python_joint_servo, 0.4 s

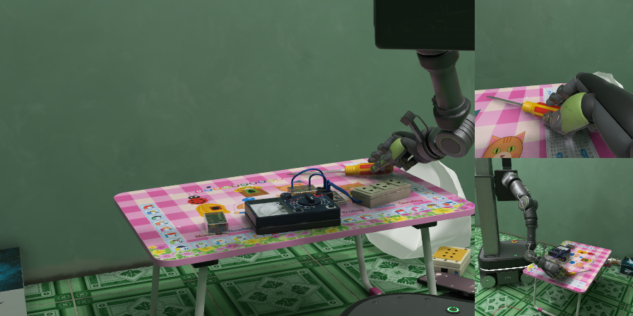R joints 47 55 12 46 -34 59 85, 329 -589 323, 73 14 -67, 34 -92 18, 14, tips 17 37 112, 25 64 113, 1 70 115, -12 46 59, -26 43 54. Torso joints 424. Camera -175 918 766, 47 -85 -26, -88 -47 -5
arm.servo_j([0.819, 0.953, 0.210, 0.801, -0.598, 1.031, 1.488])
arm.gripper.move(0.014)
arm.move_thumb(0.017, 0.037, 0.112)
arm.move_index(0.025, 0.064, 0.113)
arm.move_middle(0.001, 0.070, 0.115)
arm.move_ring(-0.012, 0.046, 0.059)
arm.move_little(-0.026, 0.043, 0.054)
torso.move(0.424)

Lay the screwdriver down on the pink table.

arm.servo_j([0.799, 0.944, 0.217, 0.779, -0.591, 1.023, 1.494])
arm.gripper.move(0.001)
arm.move_thumb(0.021, 0.066, 0.097)
arm.move_index(0.023, 0.052, 0.109)
arm.move_middle(0.005, 0.050, 0.107)
arm.move_ring(-0.012, 0.047, 0.059)
arm.move_little(-0.025, 0.043, 0.054)
